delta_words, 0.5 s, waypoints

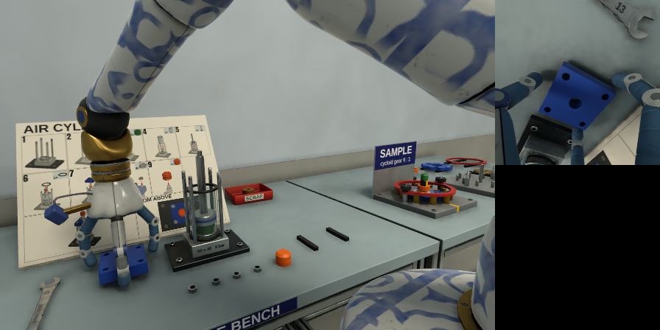R -230 252 449, 0 100 0, -43 0 90, 103, tips 0 -59 147, 51 30 146, -52 30 146. Base. Camera 1126, -1 20 98, 100 4 0

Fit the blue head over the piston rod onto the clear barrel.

R right 0 close 18t500505500i490494500m510494500 B500500500
